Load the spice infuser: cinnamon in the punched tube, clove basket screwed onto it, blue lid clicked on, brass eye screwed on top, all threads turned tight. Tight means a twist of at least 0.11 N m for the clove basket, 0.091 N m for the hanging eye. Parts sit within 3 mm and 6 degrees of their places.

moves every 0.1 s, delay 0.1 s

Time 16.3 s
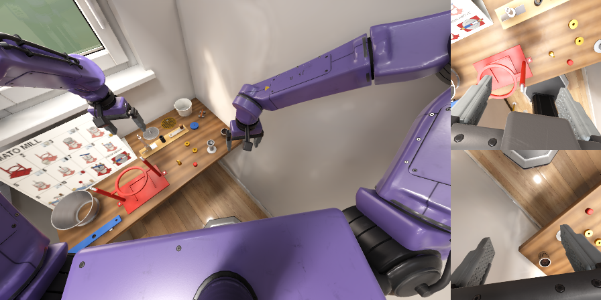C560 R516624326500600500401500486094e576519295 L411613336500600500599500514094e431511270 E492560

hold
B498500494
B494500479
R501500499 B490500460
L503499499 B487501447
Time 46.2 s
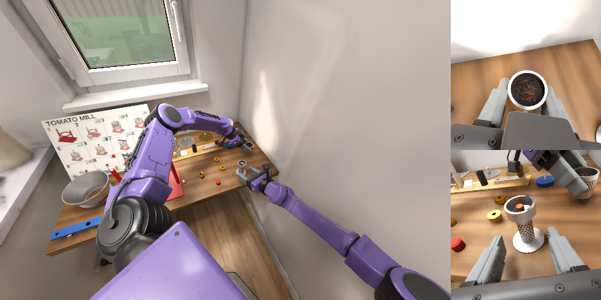C545 R523648362449538577583500555060e586598248 L535650404574568498498500400048e453568347 E543544

hold
hold
hold
L500500499500500500524
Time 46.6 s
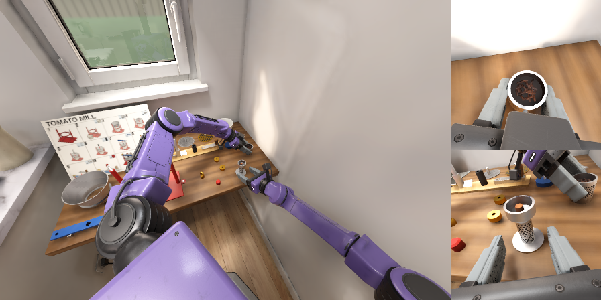C545 R523648362449538577583500555060e586598248 L535651404575567499498500400048e452569347 E543544

hold
hold
hold
L500500500500498502500
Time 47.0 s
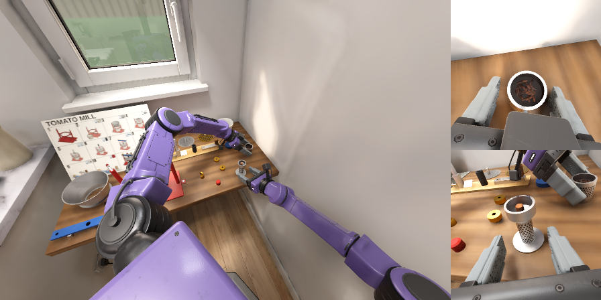C545 R523648362449538577583500555060e586598249 L535651404575567499498500400072e452569347 E543544

L500500500499491508500
L500500501498482515500
L500499501496472522500
L498499501494465528500
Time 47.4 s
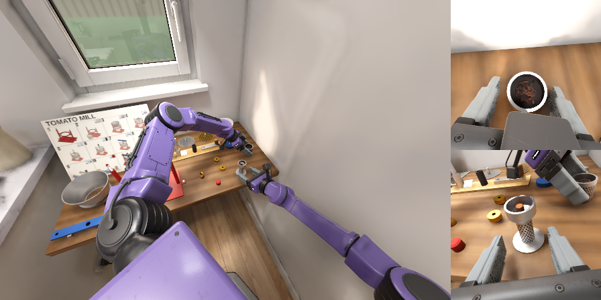C545 R523648362449538577583500555060e586598248 L535652404564577508515498401072e457560346 E543544

L496497502491461530500
L495496503487459531500
L496494503484459529500
L499494500481460526500
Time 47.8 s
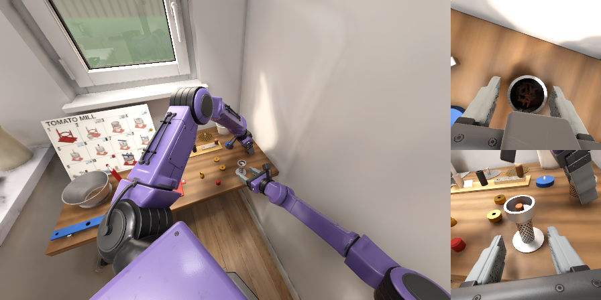C545 R523648362449537577583500555060e585598249 L533651405527595517559498419072e486548337 E543544

L501495498481464522500
L502497497482470517500
L501498498488480511500
L500499498
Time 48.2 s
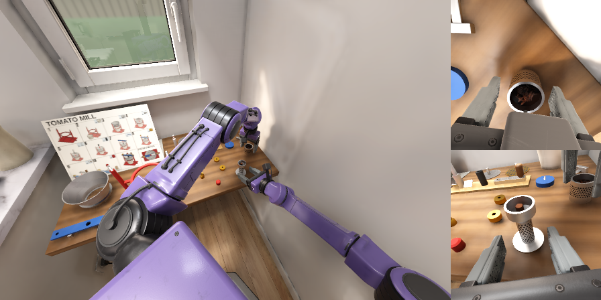C545 R523648362449538577583500555060e586598248 L533649404501600502584500446072e497561335 E543544

hold
hold
L500500500
hold
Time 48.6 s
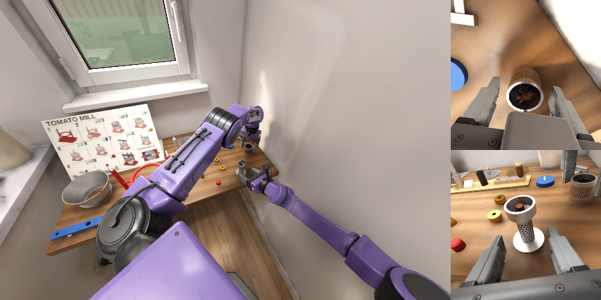C545 R523648362449538577583500555060e586598249 L533649404500600501586500449072e498562335 E543544

hold
L500500500500500500466
hold
hold
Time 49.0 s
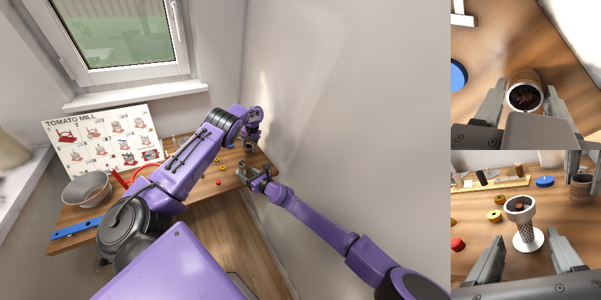C545 R523648362449538577583500555060e586598249 L533649404500600500586500449047e498562335 E543544

hold
L500498500500499500500
L500491500500492500500
L500482499500482500500
L499472497500470500500
